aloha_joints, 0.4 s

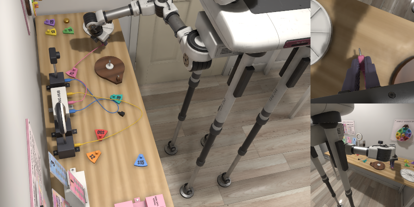R joints 89 92 -104 87 -101 96 -36, 557 -456 49, -34 -23 -91, -57 82 0, 11. Torso joints 655. Camera 836 941 1408, -26 -55 -79, -95 28 11
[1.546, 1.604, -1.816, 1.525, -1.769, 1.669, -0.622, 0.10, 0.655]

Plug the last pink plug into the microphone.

[1.600, 1.767, -1.671, 1.650, -1.709, 1.715, -0.928, 0.00, 0.656]
